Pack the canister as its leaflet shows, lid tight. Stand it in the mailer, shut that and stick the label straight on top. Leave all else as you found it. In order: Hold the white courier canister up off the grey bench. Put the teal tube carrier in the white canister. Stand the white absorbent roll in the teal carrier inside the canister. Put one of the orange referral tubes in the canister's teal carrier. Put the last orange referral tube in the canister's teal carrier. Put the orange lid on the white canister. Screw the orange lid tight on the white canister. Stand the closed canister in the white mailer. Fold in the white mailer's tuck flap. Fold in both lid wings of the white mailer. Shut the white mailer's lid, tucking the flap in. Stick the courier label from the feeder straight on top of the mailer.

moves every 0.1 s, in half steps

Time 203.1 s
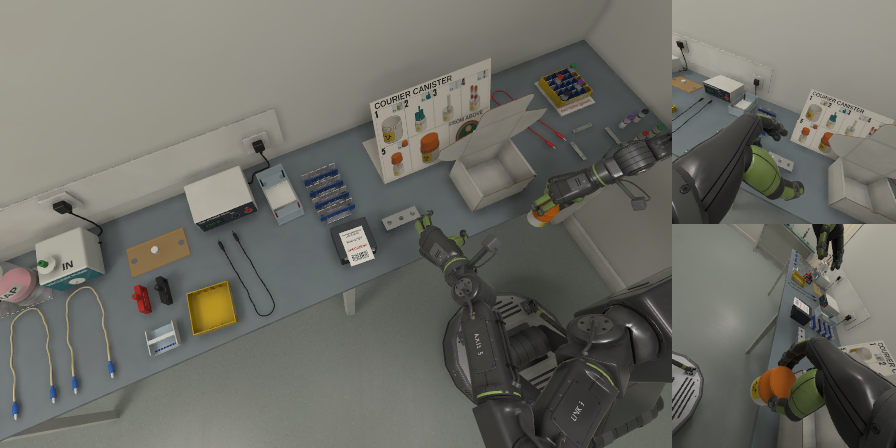C567 R638742359497600498402496482047t515515624i523576625m506580625r490543556l478542551e735683387 L557713337539564566586500449074t515498624i524408626m507409626r490460566l479461560e564662219

B498498496
B498499496
hold
B499499498
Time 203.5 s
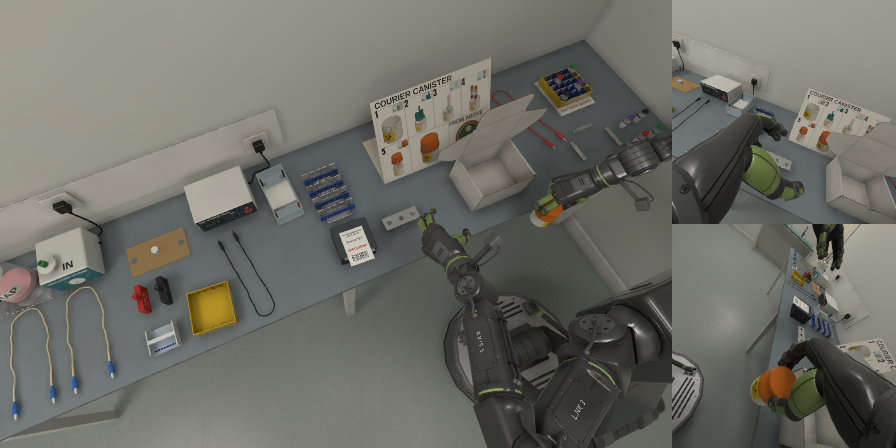C567 R639742359497600498402496483047t515515624i523576625m506580625r490543556l478542551e737683385 L558713338540564566586500448074t515498624i524408626m507409626r490460566l479461560e564662220

hold
hold
Rt504540487
hold
hold
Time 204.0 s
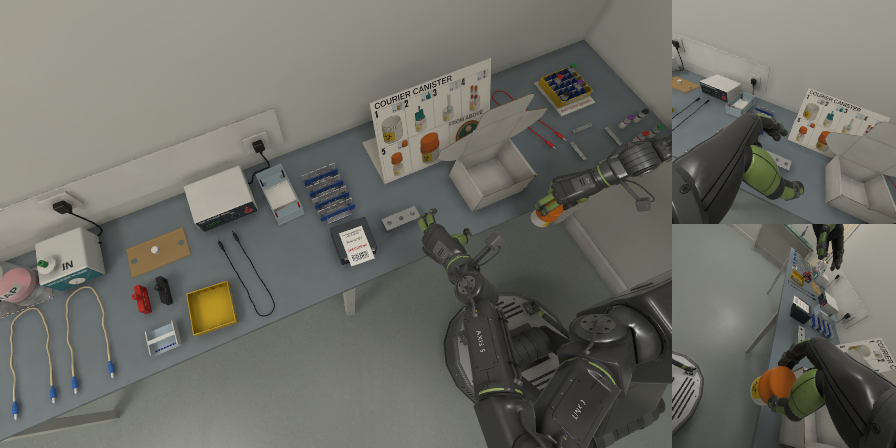C567 R640742359497600498402496483047t515515624i523576625m506580625r490543556l478542551e737683385 L558713338540564566585500448074t515498624i524408626m507409626r490460566l479461560e564662220

R499494509
R495490523499498502500
R487484544
R481480561496498502500
